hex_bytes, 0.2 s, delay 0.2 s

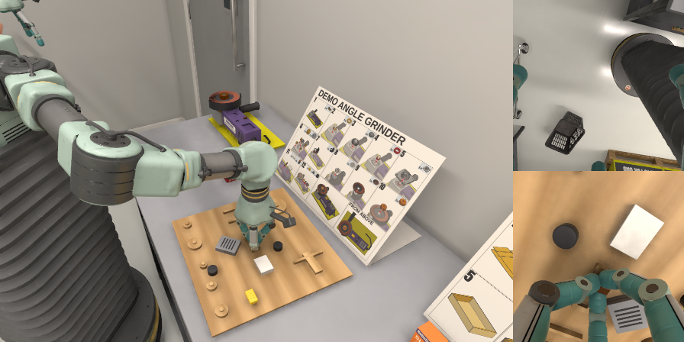R -4 627 539, 0 100 -1, -91 0 -41, 2, tips 0 -6 145, 9 3 146, -10 5 146. L -776 325 1133, 0 100 0, 95 0 -31, 142, tips 0 82 147, 71 -41 147, -71 -41 147. Base. Camera 663, 0 61 79, 100 0 0

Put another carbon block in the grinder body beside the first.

7F97FC797800800800FFF80080080080080080080C80A802800800800800800800000800800800800800800800800800800800800
